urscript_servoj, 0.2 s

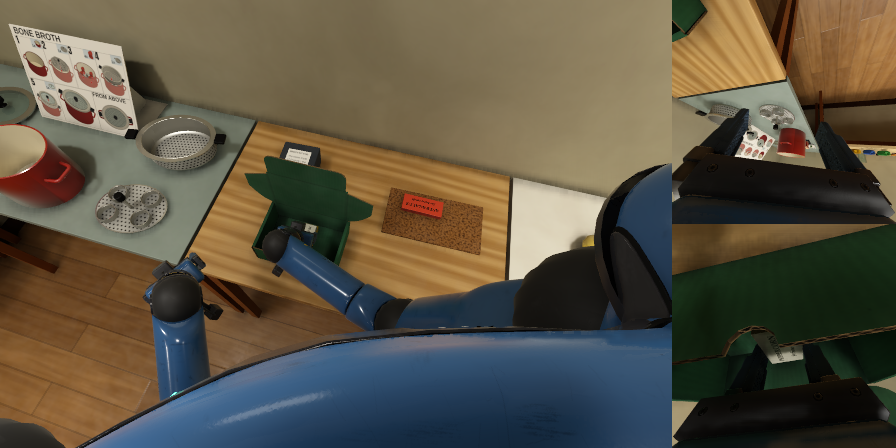R joints -37 9 74 -32 -73 76, 509 -37 40, 46 -30 -84, 54 84 0, 49. L joints -6 -22 133 -23 -77 34, 409 266 208, 55 32 -77, -50 87 0, 94. Torso joints 789. Base. Camera 92 -17 895, 44 -12 -89, -27 -96 0
servoj([-0.6439, 0.1654, 1.2863, -0.5670, -1.2789, 1.3283]) # right
rq_move(122) # right
servoj([-0.1026, -0.3923, 2.3187, -0.3956, -1.3500, 0.5983]) # left
rq_move(0) # left
set_torso([0.789])
set_base([0.000, 0.000, 0.0000])

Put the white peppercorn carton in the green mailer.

servoj([-0.6453, 0.1648, 1.2831, -0.5666, -1.2754, 1.3312]) # right
rq_move(127) # right
servoj([-0.1018, -0.3926, 2.3188, -0.3951, -1.3494, 0.5978]) # left
set_base([0.000, 0.000, -0.0001])
